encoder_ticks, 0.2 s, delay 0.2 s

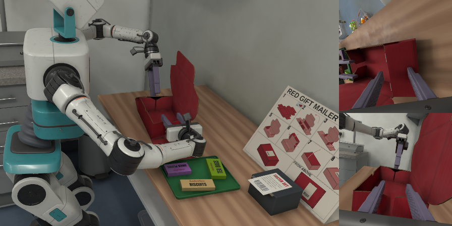R joints 56 58 -73 88 -17 62 -103, 461 -113 77, -2 99 -10, 100 2 4, 54. L joints 87 54 -83 103 -66 68 -136, 458 121 79, 0 -59 -81, 0 81 -59, 63. Torso joints 295. Base. Camera 14 -1312 748, 31 84 -45, 95 -29 10
2686,2708,1219,3045,1855,2748,872,54,3043,2666,1098,3217,1303,2824,504,63,295,0,0,2048

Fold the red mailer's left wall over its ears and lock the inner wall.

2680,2706,1206,3028,1838,2750,872,55,3156,2502,1027,3191,1215,2913,678,62,292,0,0,2048
